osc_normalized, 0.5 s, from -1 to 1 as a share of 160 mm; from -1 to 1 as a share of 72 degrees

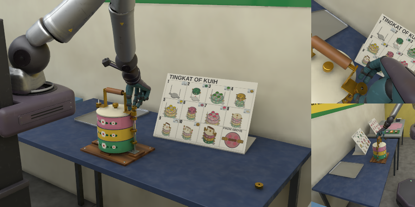R 475 -30 212, -3 17 -98, 99 15 0, 30, tips 15 24 124, 23 69 125, 6 68 125, -10 41 60, -22 40 55. Base. Camera -583 -958 659, 76 58 -30, 61 -79 -1

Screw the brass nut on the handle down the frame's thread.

[0.001, -0.006, -0.001, 0.000, -0.001, 0.462, 0.40, 0.000, 0.000, 0.000, 0.000, 0.000, 0.000, 0.000, 0.000, 0.000, 0.000, -0.007, 0.018, 0.000, 0.000, 0.000, 0.000, 0.000, 0.000]
